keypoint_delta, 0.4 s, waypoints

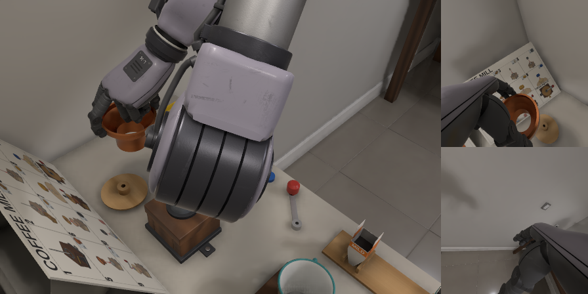R 650 285 955, 0 100 0, -13 0 99, 96, tips 15 -12 123, 26 105 124, 5 106 125, -16 106 122, -40 102 103. L -147 456 535, -11 98 14, 80 1 60, 88, tips 15 3 125, 25 -100 125, 5 -101 125, -12 -42 56, -28 -39 51. Base. Camera 1455, 1 70 71, 100 -2 0

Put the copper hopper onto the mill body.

R500500500 L567462450481499497515500500t500481501i499510501m500509500r500500500l500501501 B500500500
